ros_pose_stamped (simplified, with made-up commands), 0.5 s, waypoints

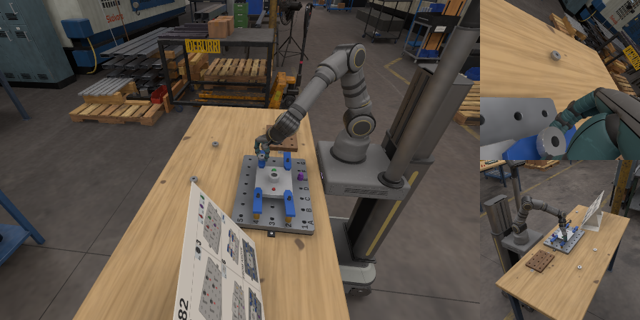R 430 143 82, 0 0 -100, 61 -79 0, 27, tips 9 17 104, 18 56 106, 8 57 106. Base. Camera 417 882 633, 10 -78 -61, -99 -12 -1
pose: {position: {x: 0.4304, y: 0.1428, z: 0.0817}, orientation: {x: 0.947, y: 0.321, z: 0.000, w: 0.002}}
gripper: {position: 0.0270}
thumb: {thumb_x: 0.0087, thumb_y: 0.0170, thumb_z: 0.1042}
index: {index_x: 0.0179, index_y: 0.0564, index_z: 0.1058}
middle: {middle_x: 0.0080, middle_y: 0.0568, middle_z: 0.1055}
base: {forward: 0.0000, left: 0.0000, turn_left: 0.000}

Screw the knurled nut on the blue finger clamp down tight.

pose: {position: {x: 0.4303, y: 0.1433, z: 0.0813}, orientation: {x: 0.947, y: 0.321, z: 0.000, w: 0.001}}
gripper: {position: 0.0472}
thumb: {thumb_x: 0.0115, thumb_y: 0.0082, thumb_z: 0.1042}
index: {index_x: 0.0182, index_y: 0.0688, index_z: 0.1054}
middle: {middle_x: 0.0083, middle_y: 0.0683, middle_z: 0.1057}
base: {forward: 0.0000, left: 0.0001, turn_left: 0.000}
